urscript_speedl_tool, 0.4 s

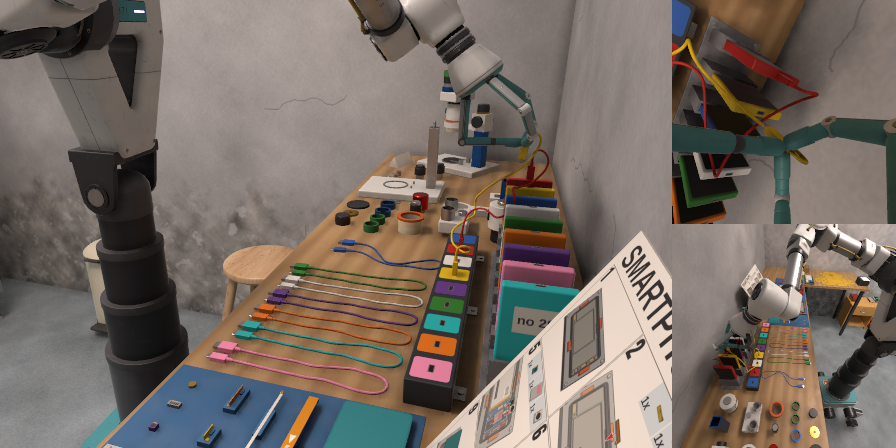R 321 193 809, 60 78 -19, 73 -63 -28, 1, tips 0 -6 163, 7 2 168, -7 2 168. Base. Camera 409, 0 36 93, 100 1 0

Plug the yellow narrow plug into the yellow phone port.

speedl(in_tool([-0.004, -0.010, 0.036, -0.03, -0.01, -0.02]), a=5)
rq_move(255)
set_thumb([0.000, 0.000, 0.000])
set_index([0.000, 0.000, 0.000])
set_middle([0.000, 0.000, 0.000])
set_base([0.000, 0.000, 0.000])
